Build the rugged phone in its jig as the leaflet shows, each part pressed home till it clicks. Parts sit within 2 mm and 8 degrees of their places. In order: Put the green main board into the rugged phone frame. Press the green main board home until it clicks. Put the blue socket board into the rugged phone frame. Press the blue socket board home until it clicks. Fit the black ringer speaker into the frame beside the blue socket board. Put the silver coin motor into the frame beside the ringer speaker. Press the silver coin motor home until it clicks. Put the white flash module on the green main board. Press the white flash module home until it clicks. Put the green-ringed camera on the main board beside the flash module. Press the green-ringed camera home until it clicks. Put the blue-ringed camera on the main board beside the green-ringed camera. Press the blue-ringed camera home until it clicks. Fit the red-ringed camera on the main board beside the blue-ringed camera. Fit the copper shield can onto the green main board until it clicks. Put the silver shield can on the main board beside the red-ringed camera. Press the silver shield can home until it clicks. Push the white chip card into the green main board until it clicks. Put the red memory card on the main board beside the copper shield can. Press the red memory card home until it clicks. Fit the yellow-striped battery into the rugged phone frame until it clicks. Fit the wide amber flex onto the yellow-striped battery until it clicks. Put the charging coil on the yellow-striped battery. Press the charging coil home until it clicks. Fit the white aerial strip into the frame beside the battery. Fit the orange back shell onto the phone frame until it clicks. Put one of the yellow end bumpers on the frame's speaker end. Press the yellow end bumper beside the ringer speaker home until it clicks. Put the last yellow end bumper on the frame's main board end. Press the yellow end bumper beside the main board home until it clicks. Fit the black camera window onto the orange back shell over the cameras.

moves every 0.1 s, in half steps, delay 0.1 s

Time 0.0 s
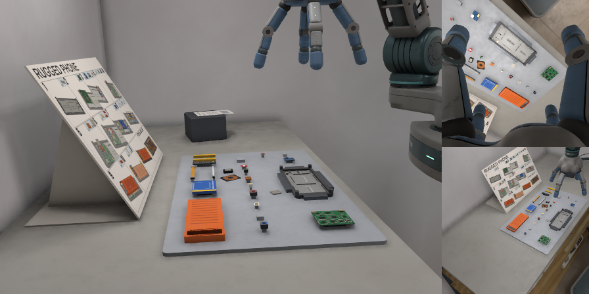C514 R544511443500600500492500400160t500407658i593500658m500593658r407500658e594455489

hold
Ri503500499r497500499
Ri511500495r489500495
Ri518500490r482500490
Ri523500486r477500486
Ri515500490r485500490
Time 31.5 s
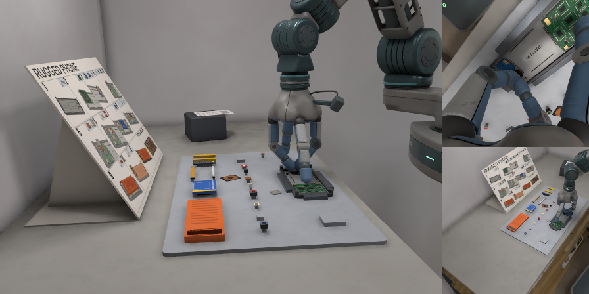C514 R540566459500600500400500497000t500492656i611500648m500508656r389500648e588456487

R500484500i510500492r490500492
R500480500
R500478500
R500484500i502500498r498500498
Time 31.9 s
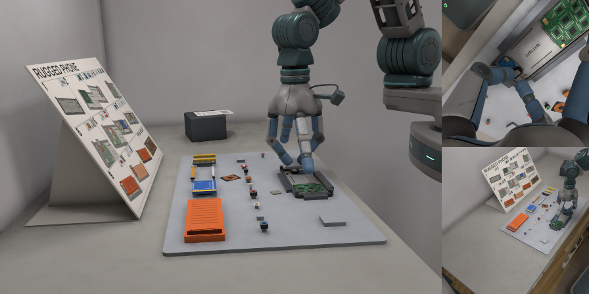C514 R540562459500600500400500497010t500486657i623500639m500515657r377500639e590454488

hold
hold
hold
Rt500496502m500504502
Rt500477507m500523507
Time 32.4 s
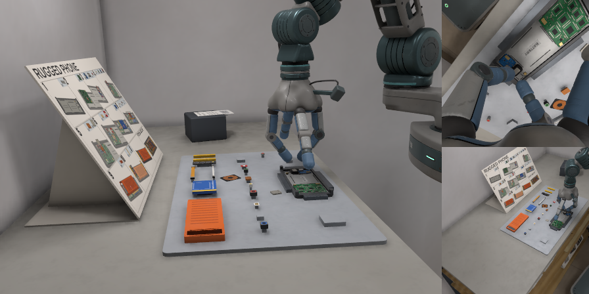C514 R540561459500600500400500497010t500486657i624500638m500515657r376500638e591454488

Rt500449507m500551507
Rt500434500m500567500
Rt500444493m500558494
Rm500536492
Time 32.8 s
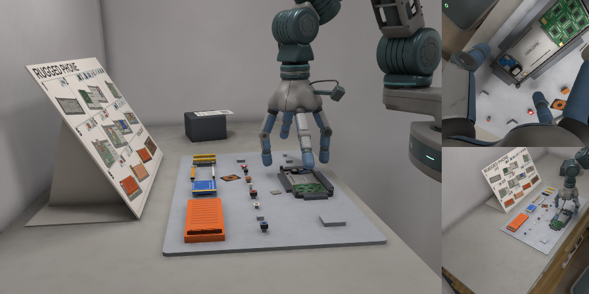C514 R540561459500600500400500497122t500427664i624500638m500568665r376500638e591454488

hold
hold
hold
R499498504500502500500t500512500m500489500
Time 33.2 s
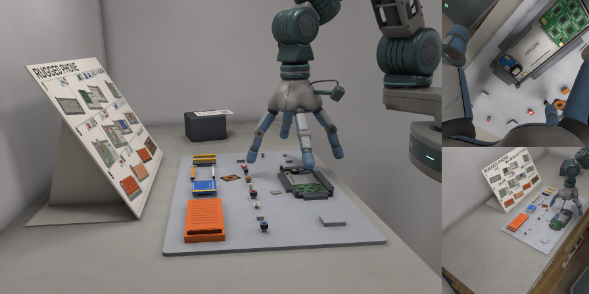C514 R540561459500600500400500497160t500407658i624500638m500593658r376500638e591454488

R498494509500506500500m500489500
R494490519500514500500t500511499m500489499
R492490525500518500500t500510499m500490499
R490492529500520500500t500511500m500490500
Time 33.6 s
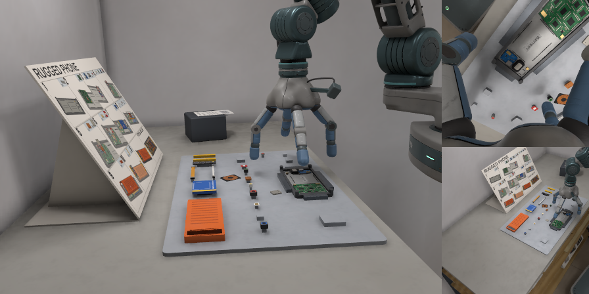C514 R539560461500600500400500504142t500420657i624500638m500581658r376500638e591454489

R492494530500520500500t500512500m500488500
R492496530500520500500t500512500m500488500
R492496530500522500500t500512500m500489500
R492496530500522500500t500512500m500489500
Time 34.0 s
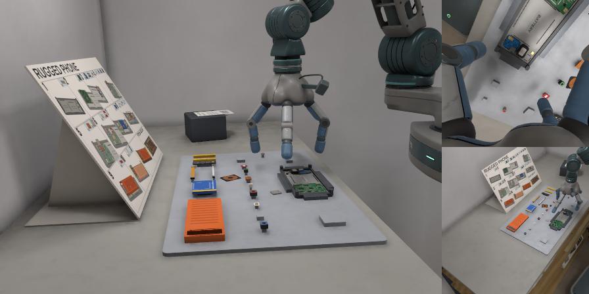C514 R537558468500600500402500519114t500435657i624500638m500568658r376500638e592453492

R492496530500520500500t500512500m500488500
R492498530500520500500t500512500m500489500
R490498529499522501500t500512496m500488500
R492500530499522501500t500512486m500488496
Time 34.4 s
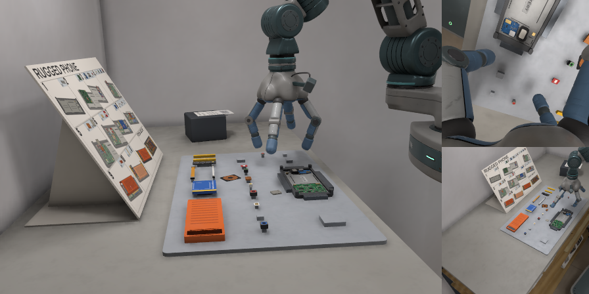C514 R535558474500600499406500534086t500450657i624500638m500555658r376500638e592453495

R492500530500520500500t500511479m500488488
R492500530500520500500t500512476m500488481
R489500530500520500500t500511483m500487474
R492500530500522500500t500511491m500489480
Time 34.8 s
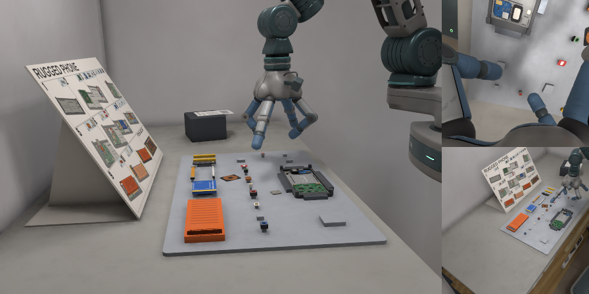C514 R533558481499600499413500549054t500466633i624500638m500539644r376500638e592453497

R492502530500522500500t500509497m500490488
R492502530500520500500t500513499m500491495
R490502529500520500500t500512500m500489498
R490504529500520500500t500508500m500487499
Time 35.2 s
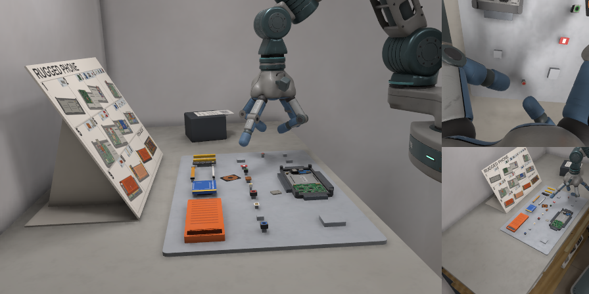C514 R532558487499600499421500562028t500480628i624500638m500527628r376500638e591454500

R492504530500520500500t500505500m500488500
R492506530499520501500t500502499i499500501m500499499r501500501
R492508527499520501500t500502500i501500500m500496500r499500500e501508514
R494508522501516501500t500501499i500500501m500498499r500500501
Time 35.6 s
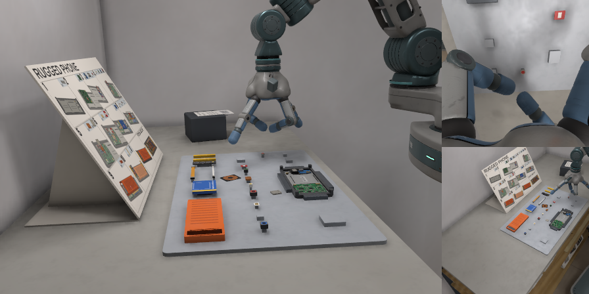C514 R530559494499600498432501573011t500487627i624500638m500517627r376500638e590454502

R498506514501510501500t500502498i496500504m500495497r504500504
R497504503500504500500t500501500i499500500m500500499r501500500
R499502501t500501500i499500501m500499499r501500501
R500500500t500499501i502500498m500500501r498500498
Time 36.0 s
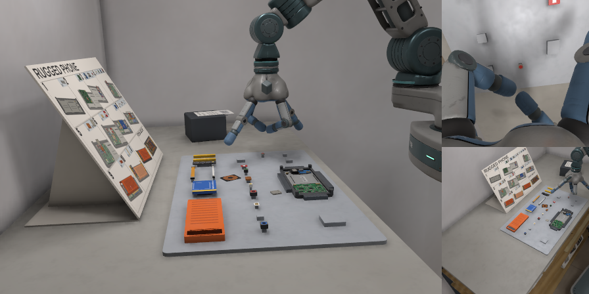C514 R529560496499600499437500577006t500488627i622500640m500514626r378500640e590456503

Rt500501499i499500500m500498499r501500500
R501502499t500502498i496500504m500496498r504500504
R496514496t500499501i501500499m500499502r499500499
R493526493m500500502
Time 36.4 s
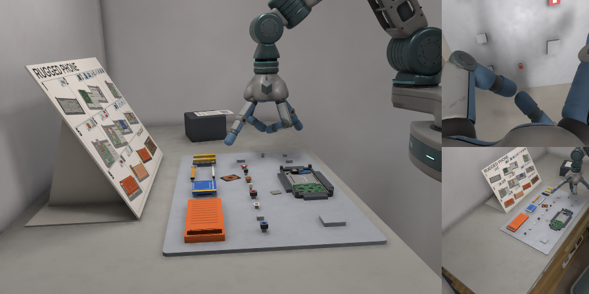C514 R529561496499600499437500577003t500489626i621500641m500511625r379500641e590456503

R488532492
R488532492
R493534493
R497532497
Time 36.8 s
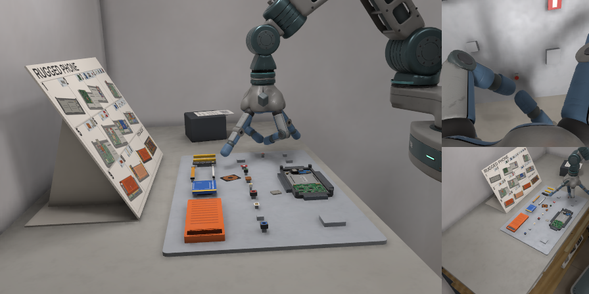C514 R527567495499600499437500577006t500487628i624500639m500512627r376500639e585458502

R500524500
R500516500
R500510500
R500506500
